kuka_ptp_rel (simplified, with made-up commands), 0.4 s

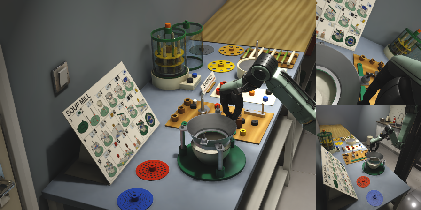R joints -15 2 135 -25 -103 26, 510 38 152, 3 -3 -100, 91 -42 4, 6, tips 20 37 148, 21 71 150, 8 54 78, -14 50 70. Torso joints 707. Base. Camera -66 1457 1059, 46 -74 -49, -87 -50 -6

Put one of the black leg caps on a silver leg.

PTP_REL {A1 -0.05, A2 -0.38, A3 -0.29, A4 0.03, A5 0.61, A6 0.32}
GRIP(0.0)
